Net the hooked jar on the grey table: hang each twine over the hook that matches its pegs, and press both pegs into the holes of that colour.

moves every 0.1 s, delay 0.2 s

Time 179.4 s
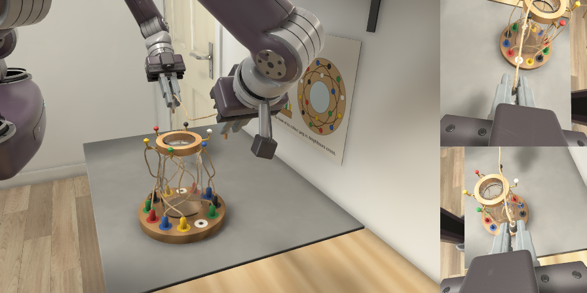C524 R503558387472567568593500537012e464480361 L471567465527571435408500461012e417470487

R505516491499499499500 L504497491
R501507497 L501499497
hold
hold
hold
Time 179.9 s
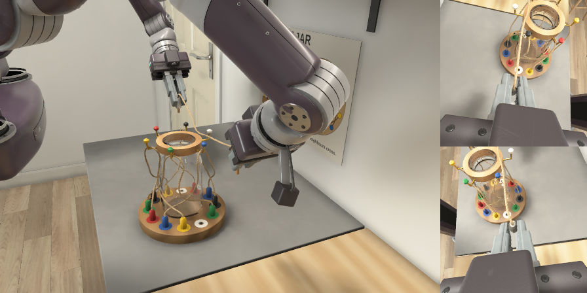C524 R506567382471568567592500539012e468487358 L474566460527570434408500461012e418470485

hold
hold
L498499501
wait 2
L498499500
hold
R498499501
R498502501 L498503501
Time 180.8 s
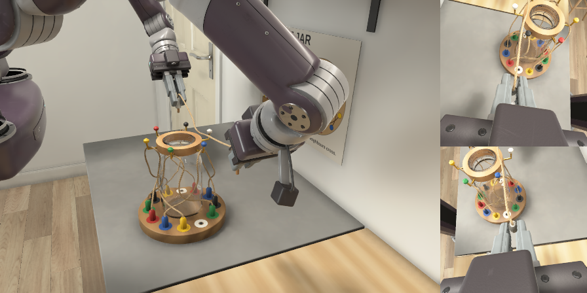C524 R506567382471568567592500539012e468487358 L473566460527570434408500461012e418470485

R498508500500499500500 L498509500501502500500
R497516499500498500500 L498517500501503500500
R497524499500497500500 L499524499500504500500
R498528500500497500500 L499528499500504500500
R499528502499498499500 L500529499
